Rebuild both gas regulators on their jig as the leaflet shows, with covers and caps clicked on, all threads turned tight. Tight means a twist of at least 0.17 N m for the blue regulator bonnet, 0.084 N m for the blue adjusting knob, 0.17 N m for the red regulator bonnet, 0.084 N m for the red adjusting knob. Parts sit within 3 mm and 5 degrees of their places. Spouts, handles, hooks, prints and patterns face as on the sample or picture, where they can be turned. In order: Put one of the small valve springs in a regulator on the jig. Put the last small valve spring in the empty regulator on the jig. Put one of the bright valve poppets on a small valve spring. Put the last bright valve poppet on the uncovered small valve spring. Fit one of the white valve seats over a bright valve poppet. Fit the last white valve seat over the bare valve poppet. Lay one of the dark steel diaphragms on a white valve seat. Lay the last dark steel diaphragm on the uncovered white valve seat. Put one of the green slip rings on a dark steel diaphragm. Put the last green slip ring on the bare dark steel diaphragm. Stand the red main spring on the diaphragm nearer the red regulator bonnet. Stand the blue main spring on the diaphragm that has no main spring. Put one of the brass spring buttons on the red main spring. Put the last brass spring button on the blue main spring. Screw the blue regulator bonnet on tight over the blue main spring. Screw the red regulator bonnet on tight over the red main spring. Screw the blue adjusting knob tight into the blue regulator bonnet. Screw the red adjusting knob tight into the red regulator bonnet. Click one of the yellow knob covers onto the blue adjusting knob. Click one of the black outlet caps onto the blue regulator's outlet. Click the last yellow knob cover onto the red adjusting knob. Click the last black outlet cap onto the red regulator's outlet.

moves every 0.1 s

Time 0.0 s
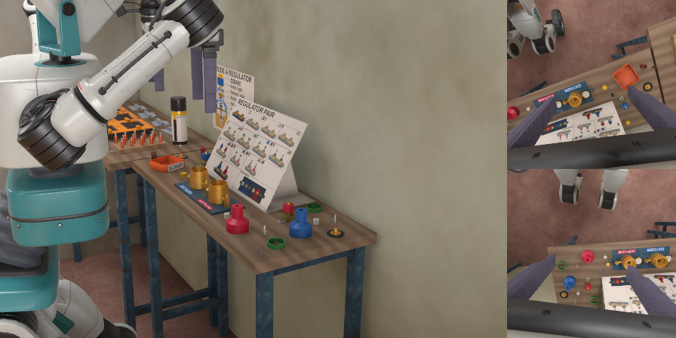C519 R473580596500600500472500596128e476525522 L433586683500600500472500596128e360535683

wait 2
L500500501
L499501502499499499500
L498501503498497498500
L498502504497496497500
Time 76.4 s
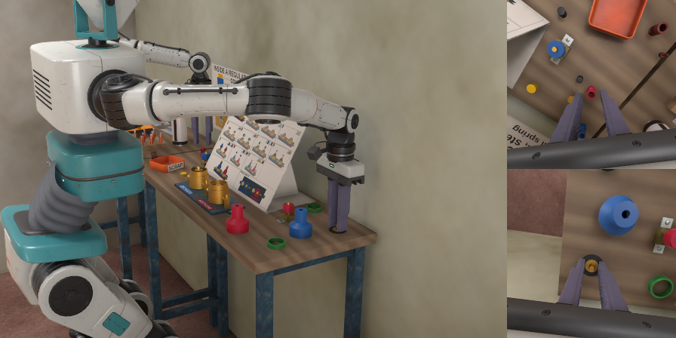C519 R552656599500600500452500588024e508565542 L459647748500600500404500528032e385567749

hold
hold
hold
R500500500500500500497
R500500500500500500504
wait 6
R496490502
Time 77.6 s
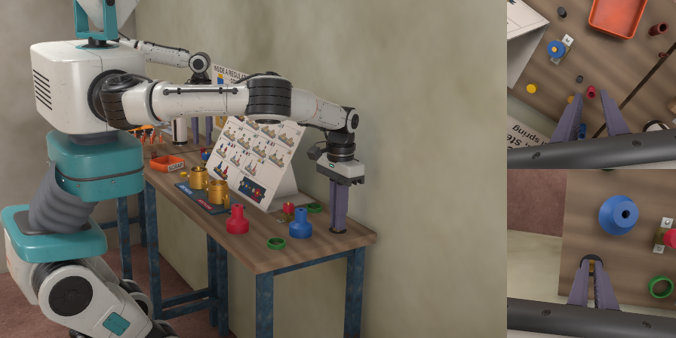C519 R552656599500600500452500588009e508565542 L459647748500600500404500528032e385567749

R488480505
R474476510
R461477514
R454480516500500501500e495486494
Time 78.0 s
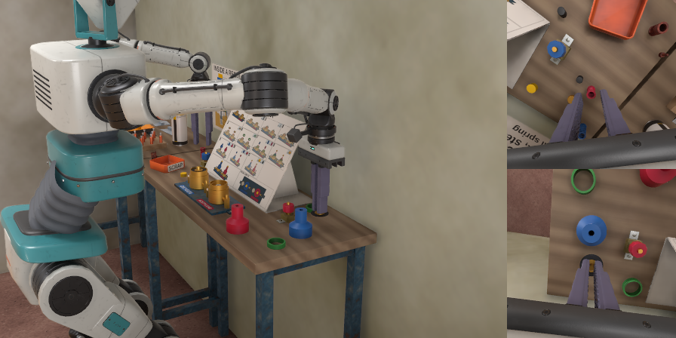C519 R539646604501600500452501588009e506560539 L459647748500600500404500528032e385567749

R452482517
R451484519
R451485520
R452487522
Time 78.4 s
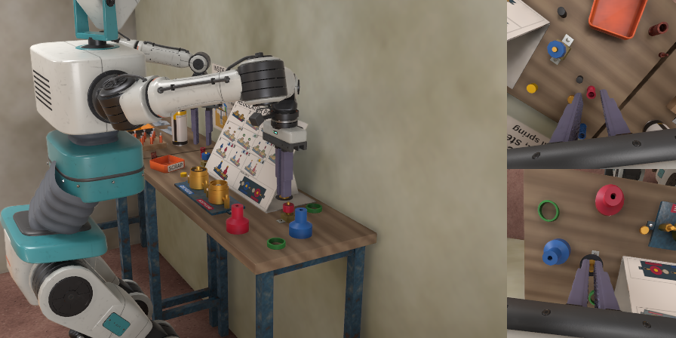C519 R517639612501600500452501588009e506555539 L459647748500600500404500528032e385567749

R453489525e504487519
R454491527e505486527
R455493530e506488533
R457495533e505489539
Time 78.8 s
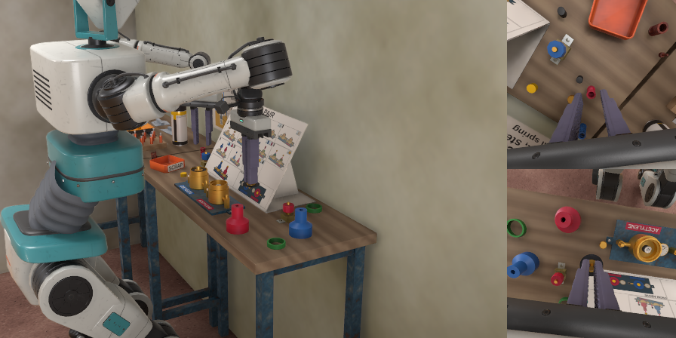C519 R497635625501600499452501588009e508550551 L459647748500600500404500528032e385567749

R459498535e504491544
R461501536e502493547
R463505534e500496545
R473510525e499502536
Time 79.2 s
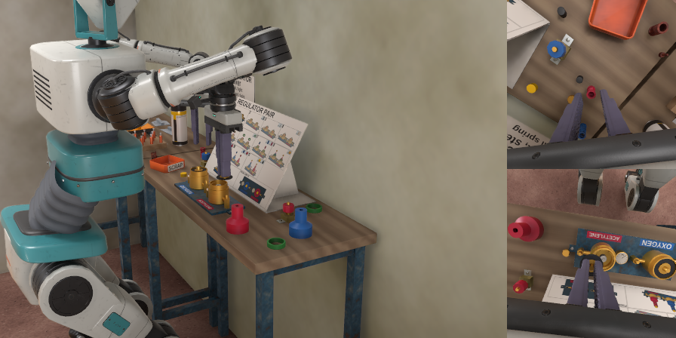C519 R480637639500600499452501588009e508546572 L459647748500600500404500528032e385567749

R484513515e499505523
R493509507
hold
hold
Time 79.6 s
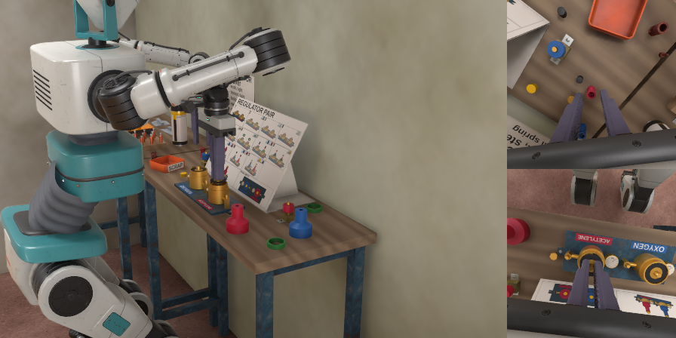C519 R477640642500600500452500588009e508548578 L459647748500600500404500528032e385567749

hold
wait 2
R501502499
R501505499
R500506499
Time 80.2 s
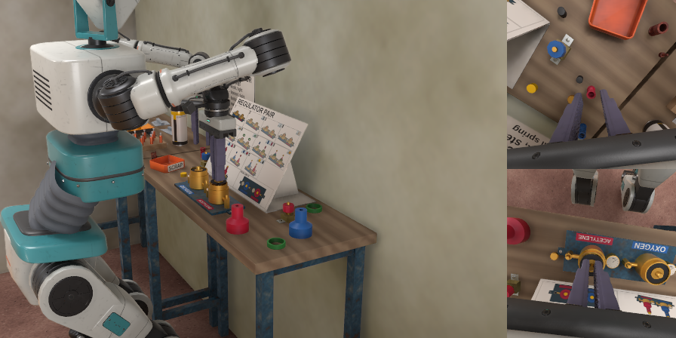C519 R478641642500600500452500588009e508548578 L459647748500600500404500528032e385567749

R500506500
R500505500
R500506500
hold
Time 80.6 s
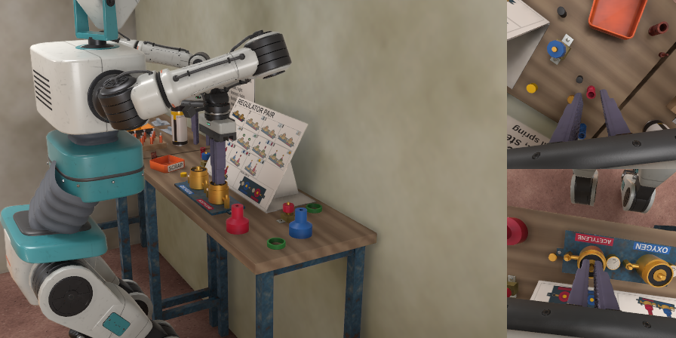C519 R478642642500600500452500588009e509549579 L459647748500600500404500528032e385567749

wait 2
R500501499500500500510
R500501499500500500506
hold
R500501500
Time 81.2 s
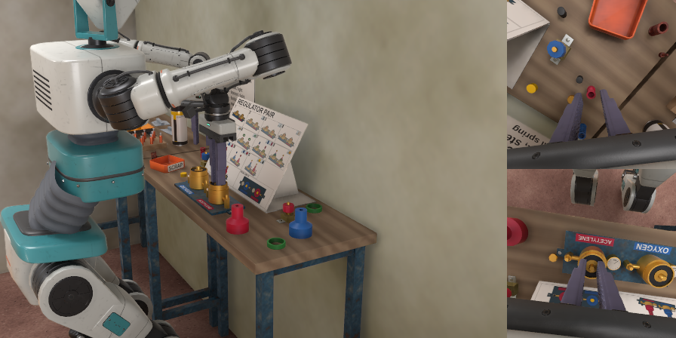C519 R478643642500600500452500588015e509549578 L459647748500600500404500528032e385567749

R501496500
R502488499
R508485493499505501540
R519488483498514503540
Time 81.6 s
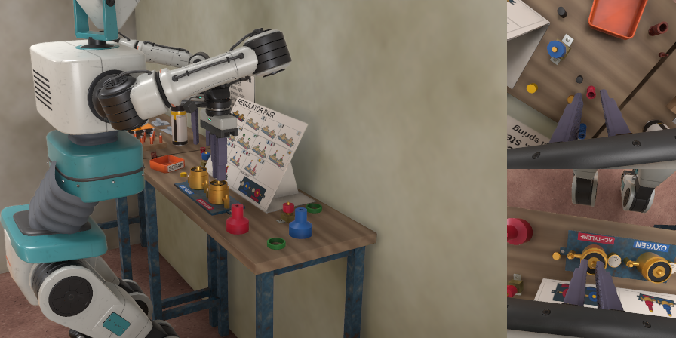C519 R479639640499600499455500589015e509548576 L459647748500600500404500528032e385567749

R529493476499525505540
R534497470498535508540e501505453
R536500468499540510540e498509449
R537500470500542510521e494510449
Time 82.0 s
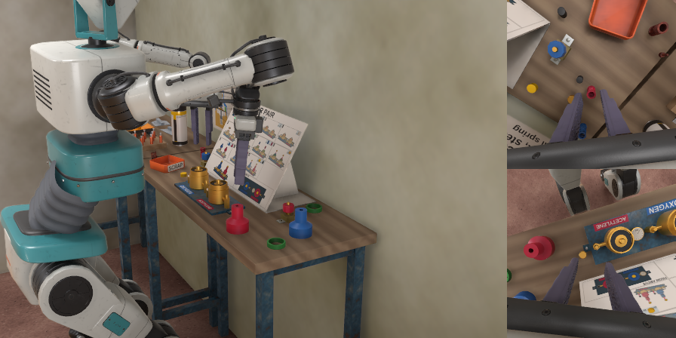C519 R494637628488599501502499600055e509550555 L459647748500600500404500528032e385567749

R538501472501542509500
R541501476503542509500
R544503482505542508500
R547506490506542507500
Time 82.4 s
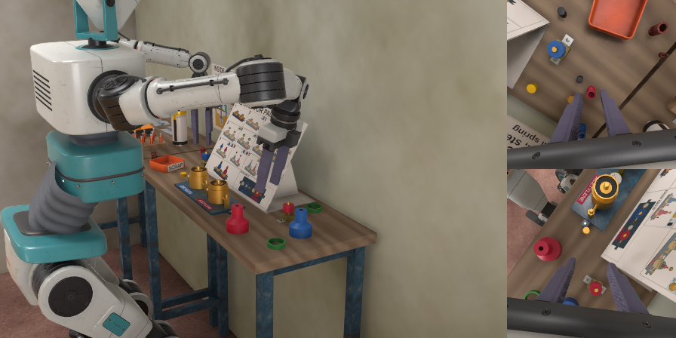C519 R512637618479596518563500578058e504557536 L459647748500600500404500528032e385567749

R546509503507541506500e495509486
R544512517508540504500e500505498
R541515527508539503500
R538518532508537502500
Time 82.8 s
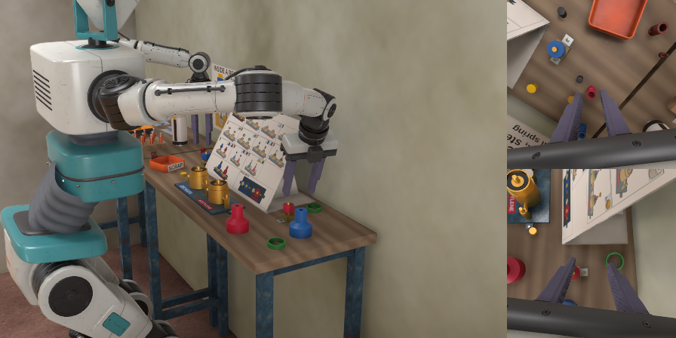C519 R531643623489591539596501526058e504561533 L459647748500600500404500528032e385567749

R530519528506528500500
R518519519504515499500
R509515510502506499500
hold
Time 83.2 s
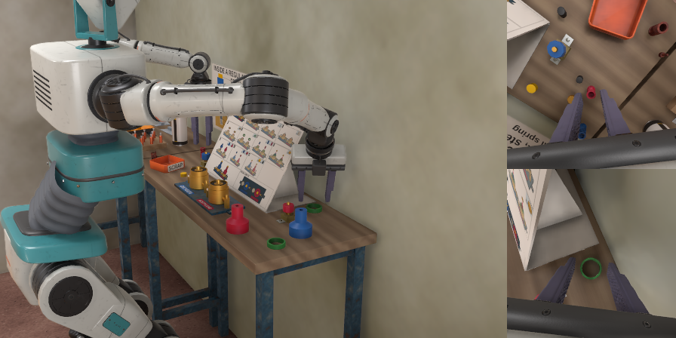C519 R541651632500588547600501498058e507564539 L459647748500600500404500528032e385567749

R500501501
hold
hold
R500507501
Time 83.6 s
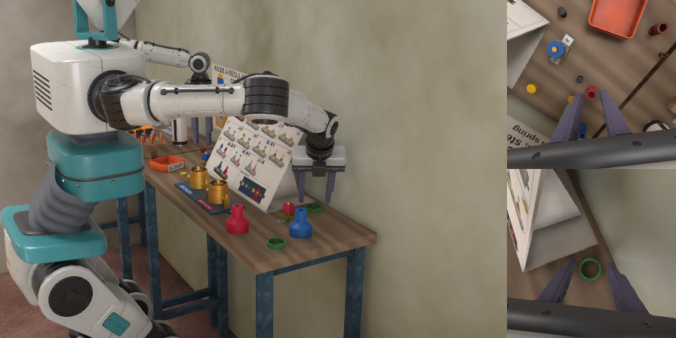C519 R541651632501588547600500498058e507564539 L459647748500600500404500528032e385567749

R499514501500500499500
R499512500
R500505500
R500502500
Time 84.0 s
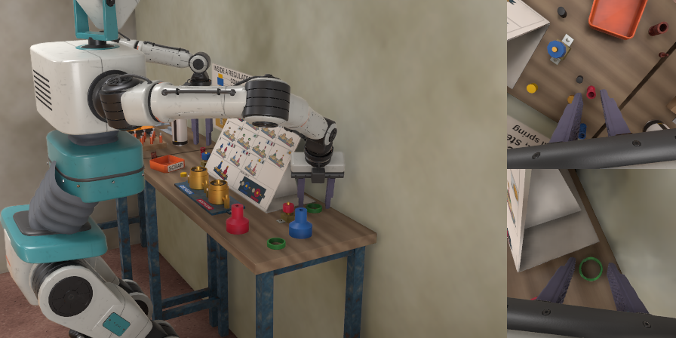C519 R541655632501588547600500498058e507566540 L459647748500600500404500528032e385567749

hold
R500500500500500500482
R500500500
hold
hold
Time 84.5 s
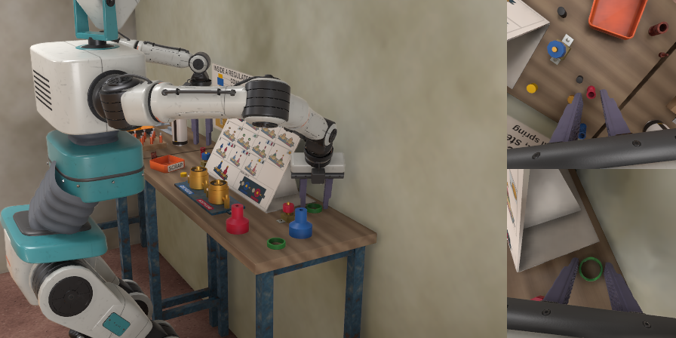C519 R541655632501588547600500498041e507566540 L459647748500600500404500528032e385567749

hold
R500500500500500500497
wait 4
R500488500
R498474499
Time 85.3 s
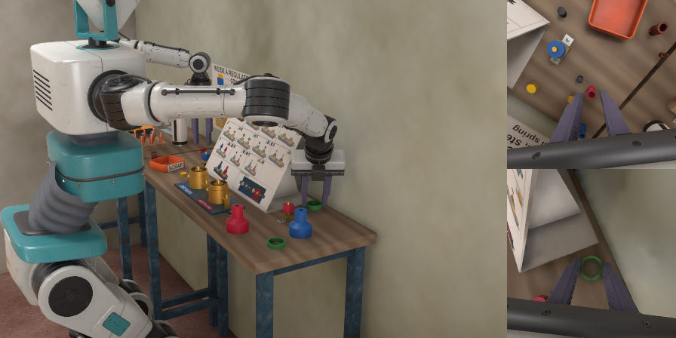C519 R541652632501588547600499498041e507565539 L459647748500600500404500528032e385567749

R491463495e492484486
R482459490e488482480
R470465483e483486472
R459476479e479497465
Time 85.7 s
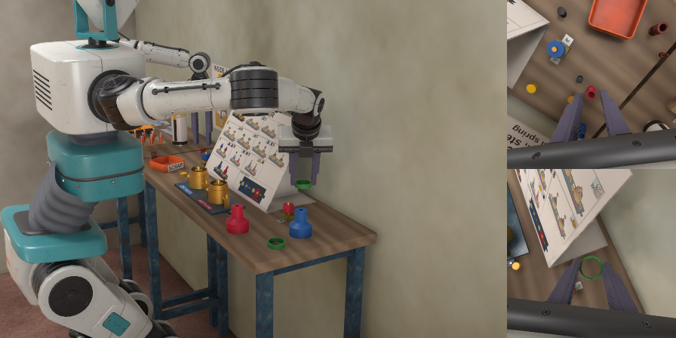C519 R531636626502588547600499498041e502558530 L459647748500600500404500528032e385567749

R454485483e480509466
R452491490e485510477
R451495504e494500492
R451496517
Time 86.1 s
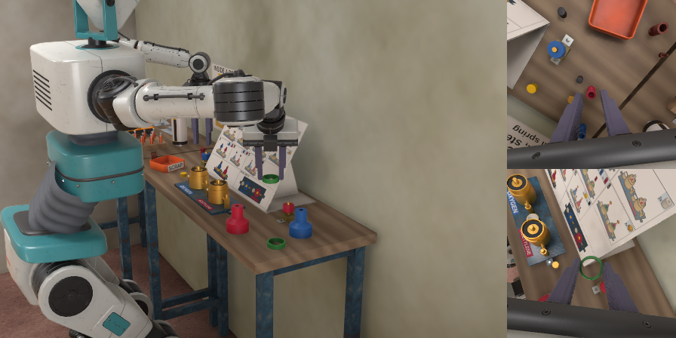C519 R512632624502588547600499497041e495560520 L459647748500600500404500528032e385567749

R453497527
R456498533
R459499537e521480545
R461500539e520480553
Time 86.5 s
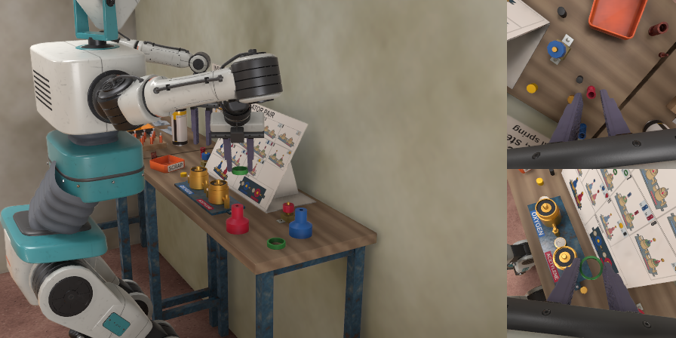C519 R490631640502589546600499498041e503553534 L459647748500600500404500528032e385567749

R462500541e517483558
R462500541e512487563
R464500542e507490564
R464501541e502493562
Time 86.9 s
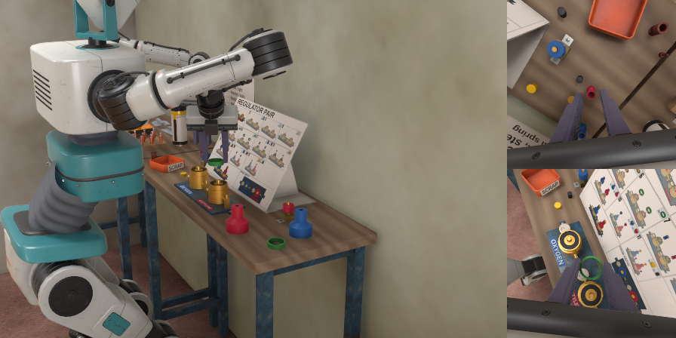C519 R474631658502589546600499498041e508546562 L459647748500600500404500528032e385567749

R466504539e498498559
R470509535e495504554
R480516523e497510537
R491519511e500513519
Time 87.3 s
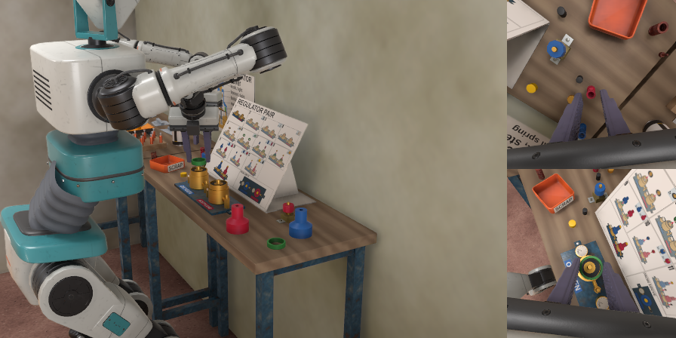C519 R462637671502589546600499498041e507548586 L459647748500600500404500528032e385567749

R498513503
hold
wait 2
R500500500
hold
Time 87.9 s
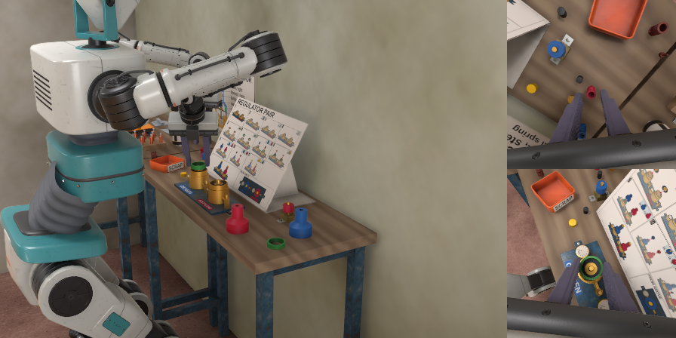C519 R462639671501588547600499498041e507550588 L459647748500600500404500528032e385567749

R501502499
R501504498
R501504499
R500504500
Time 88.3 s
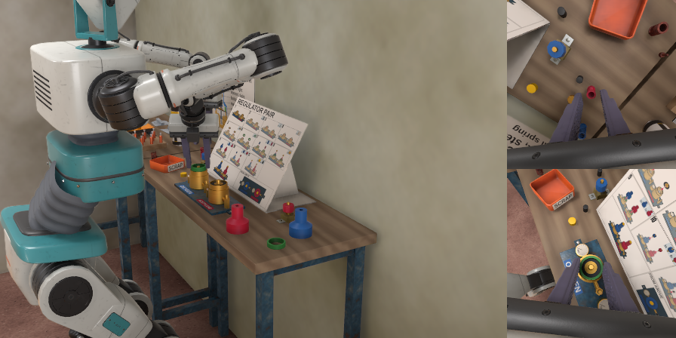C519 R462640671501588547600500498041e507551587 L459647748500600500404500528032e385567749

R500504500
R500503500
hold
hold
R500501500500500500507
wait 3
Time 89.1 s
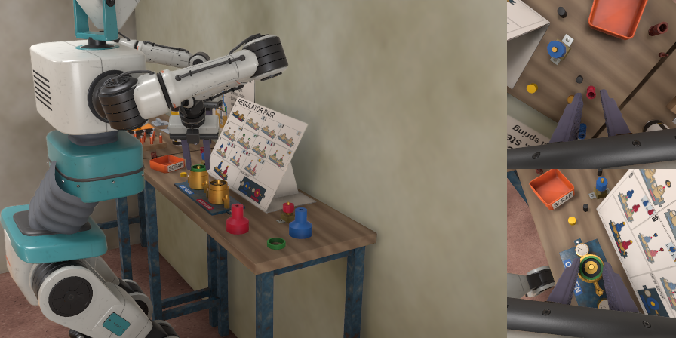C519 R462641671501588547600500498041e507552588 L459647748500600500404500528032e385567749

hold
hold
R501495499
R502488498
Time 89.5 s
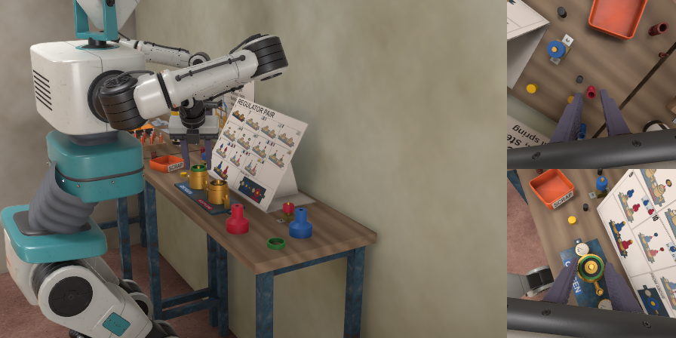C519 R462641671501588547600500498048e507552587 L459647748500600500404500528032e385567749

R508485490499496500509
R517489478498491500500e503488464
R524494470496485500500
R525498467494478500500
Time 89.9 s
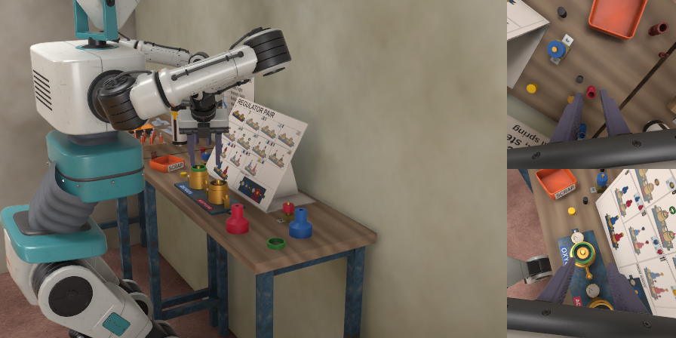C519 R469636662496590544599499511057e509547573 L459647748500600500404500528032e385567749

R525501466494474499500
R527501464494471497500e504520458
R529502460493469496500e502522464
R529503456493468496500e498514471
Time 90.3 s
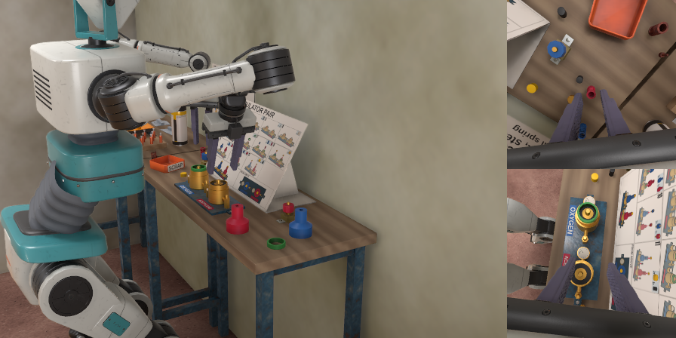C519 R481636646483594531586499551057e510554555 L459647748500600500404500528032e385567749

R529503455493467495500
R528504453494466494500
R528506452495466493500
R527508451495466492500
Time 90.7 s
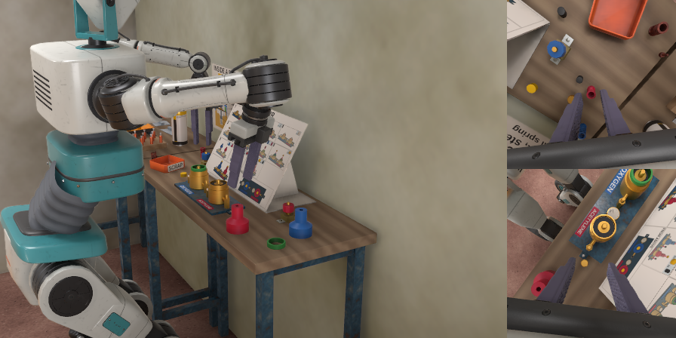C519 R494638625479597513551499586057e507558543 L459647748500600500404500528032e385567749

R526508451496466492500e491502476
R524509450497466492500
R522510450498466491500
R521511450499467491500
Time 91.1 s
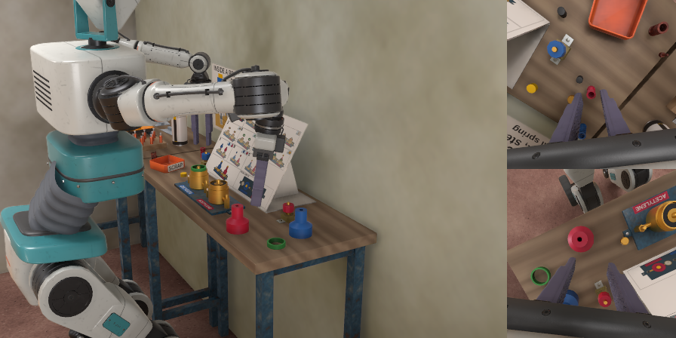C519 R503641606486599502508499600057e502561529 L459647748500600500404500528032e385567749

R520511451500467491500
R518513453501470492500
R517515456501474494500
R513517468500483496500
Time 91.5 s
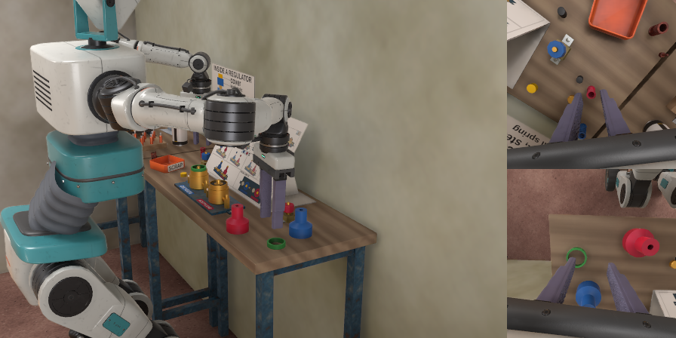C519 R512647583498600500458499591057e489568512 L459647748500600500404500528032e385567749

R507517481500492498500
R503511492
R501504498
hold
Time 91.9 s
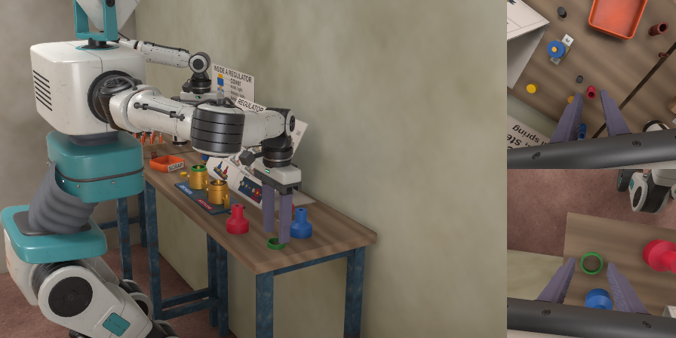C519 R514652578500600501452500587057e486570509 L459647748500600500404500528032e385567749

hold
R500507500
R500513500
R500511500
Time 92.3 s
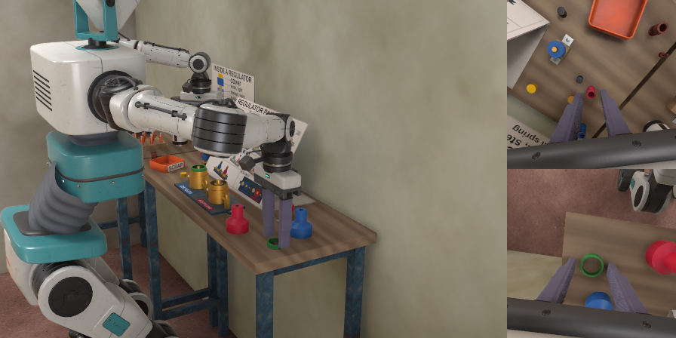C519 R514656577500600500452500588057e487571509 L459647748500600500404500528032e385567749

R500505500e502496503
Re501496503
hold
hold
